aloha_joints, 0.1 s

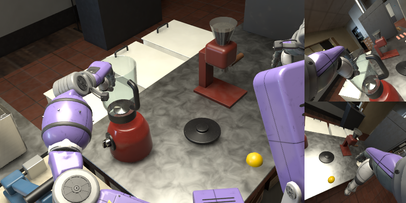R joints 145 25 -67 92 -98 110 -116, 483 -49 409, 0 0 -100, 100 0 0, 96, tips 15 -12 123, 21 106 124, 4 106 125, -13 107 122. L joints 6 110 33 77 133 -44 -28, 578 447 355, 45 -15 -88, -84 27 -48, 0, tips 16 -36 124, 18 -51 124, 4 -50 124, -12 -54 121. Torso joints 429. Camera -298 280 977, 78 4 -62, -2 -100 -9
[0.100, 1.920, 0.573, 1.343, 2.316, -0.762, -0.496, 0.00, 0.016, -0.036, 0.124, 0.018, -0.051, 0.124, 0.004, -0.050, 0.124, -0.012, -0.054, 0.121, 2.526, 0.430, -1.167, 1.604, -1.702, 1.914, -2.018, 1.00, 0.015, -0.012, 0.123, 0.021, 0.106, 0.124, 0.004, 0.106, 0.125, -0.013, 0.107, 0.122, 0.429]

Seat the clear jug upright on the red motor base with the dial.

[0.091, 1.913, 0.581, 1.342, 2.320, -0.748, -0.507, 0.00, 0.018, -0.067, 0.109, 0.020, -0.035, 0.116, 0.005, -0.043, 0.120, -0.012, -0.052, 0.120, 2.525, 0.432, -1.166, 1.607, -1.701, 1.914, -2.017, 1.00, 0.015, -0.012, 0.123, 0.021, 0.106, 0.124, 0.004, 0.106, 0.125, -0.013, 0.107, 0.122, 0.429]
